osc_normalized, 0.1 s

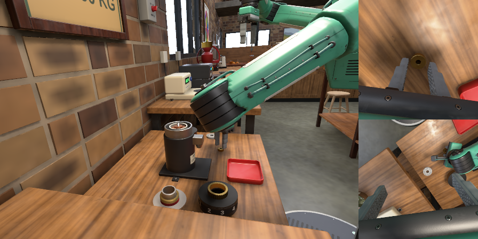R 424 19 467, 0 0 -100, 0 100 0, 110. L 474 170 35, 1 -1 -100, -95 32 -1, 33. Camera 119 901 429, 59 -74 -32, -79 -61 -6

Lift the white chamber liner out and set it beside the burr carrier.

[0.000, 0.000, 0.000, 0.000, 0.000, 0.000, -1.00, 0.010, 0.021, 0.122, 0.000, 0.000, 0.000, 0.40]
